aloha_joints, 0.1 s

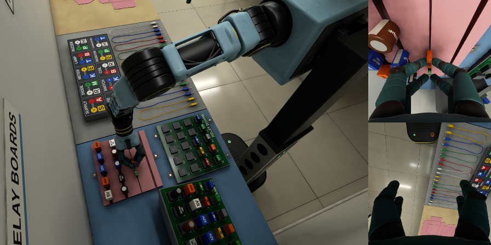R joints 96 -2 -84 70 94 -98 -17, 461 84 1183, 0 0 -100, 0 100 0, 112, tips 19 -66 131, 19 66 131, -19 66 131, -19 -66 131. L joints 26 92 -90 89 -95 56 -100, 109 582 849, -49 11 -87, -21 -98 0, 5, tips 19 10 130, 19 -11 131, -19 -9 130, -19 9 130. Torso joints 841. Base. Camera -223 670 1684, 39 -36 -85, -55 -83 10
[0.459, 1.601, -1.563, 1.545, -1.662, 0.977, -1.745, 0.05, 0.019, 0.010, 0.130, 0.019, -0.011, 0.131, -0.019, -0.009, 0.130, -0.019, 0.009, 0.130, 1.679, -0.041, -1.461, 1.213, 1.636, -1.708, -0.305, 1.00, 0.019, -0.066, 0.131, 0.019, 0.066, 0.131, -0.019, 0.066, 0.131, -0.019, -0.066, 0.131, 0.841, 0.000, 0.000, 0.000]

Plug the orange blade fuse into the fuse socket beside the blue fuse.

[0.464, 1.660, -1.547, 1.678, -1.707, 1.007, -1.660, 0.00, 0.019, -0.012, 0.117, 0.019, 0.022, 0.109, -0.019, 0.021, 0.109, -0.019, -0.022, 0.109, 1.679, -0.039, -1.461, 1.215, 1.637, -1.707, -0.305, 1.00, 0.019, -0.066, 0.131, 0.019, 0.066, 0.131, -0.019, 0.066, 0.131, -0.019, -0.066, 0.131, 0.841, 0.000, 0.000, 0.000]
